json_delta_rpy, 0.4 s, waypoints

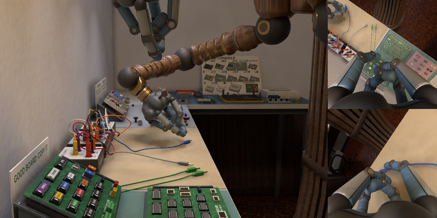R 428 -172 50, -70 20 -69, 66 -19 -73, 0, tips 0 21 147, 20 0 178, 0 -25 106, -26 3 178. L 543 364 364, -23 -30 -93, -95 26 15, 0, tips 0 -20 150, 20 0 179, 0 25 107, -20 0 179. Base. Camera 581 1174 383, -6 -98 -18, -100 6 0

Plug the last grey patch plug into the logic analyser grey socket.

{"right": {"position": {"x": 5.1, "y": 79.2, "z": 33.2}, "rotation": {"roll": -0.8, "pitch": -2.4, "yaw": -3.8}, "thumb": {"thumb_x": 0.0, "thumb_y": 4.8, "thumb_z": -3.4}, "index": {"index_x": 0.0, "index_y": 0.0, "index_z": 1.0}, "middle": {"middle_x": 0.0, "middle_y": -1.2, "middle_z": 7.3}, "ring": {"ring_x": 5.8, "ring_y": -2.4, "ring_z": 0.8}}, "left": {"position": {"x": 0.0, "y": 0.8, "z": -0.3}, "thumb": {"thumb_x": 0.0, "thumb_y": -5.9, "thumb_z": -8.5}, "index": {"index_x": 0.2, "index_y": 0.1, "index_z": -0.5}, "middle": {"middle_x": 0.0, "middle_y": 0.8, "middle_z": 7.1}, "ring": {"ring_x": -0.2, "ring_y": 0.2, "ring_z": -0.5}}}
